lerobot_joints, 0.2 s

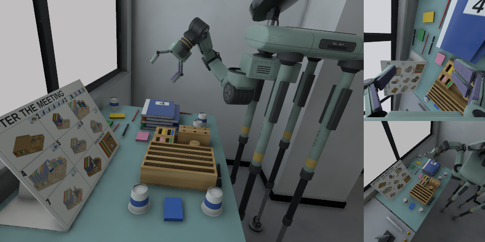R joints 74 100 -41 135 -74 89 138, 585 33 1068, 57 24 -79, -73 -30 -62, 115. Torso joints 585. Base. Camera 460 983 1269, 1 -91 -41, -99 -6 10
{"j1.pos": 73.9, "j2.pos": 100.0, "j3.pos": -40.6, "j4.pos": 135.1, "j5.pos": -73.8, "j6.pos": 88.8, "j7.pos": 137.7, "grip.pos": 96, "t1.pos": 585.3, "forward.pos": 0.0, "left.pos": 0.0, "turn_left.pos": 0.0}

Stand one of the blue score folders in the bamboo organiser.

{"j1.pos": 73.6, "j2.pos": 100.5, "j3.pos": -48.0, "j4.pos": 136.0, "j5.pos": -77.3, "j6.pos": 92.1, "j7.pos": 126.3, "grip.pos": 96, "t1.pos": 585.3, "forward.pos": -0.1, "left.pos": 0.1, "turn_left.pos": 0.0}
